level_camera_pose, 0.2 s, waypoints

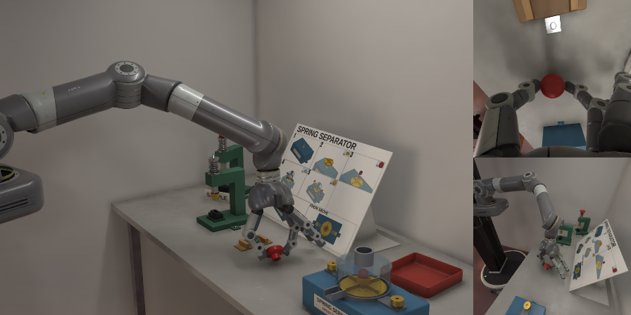R 76 669 1513, 5 99 -12, 95 -1 31, 42, tips 0 -33 176, 30 117 164, 0 32 178, -30 116 164. Base. Camera 1528, -1 27 96, 100 3 0
R519667628505599488595499531042t500500500i500500500m500500500r500500500 B500500500

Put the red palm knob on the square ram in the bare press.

R516660632504599490595499530027t500508498i500492506m500486497r500492505
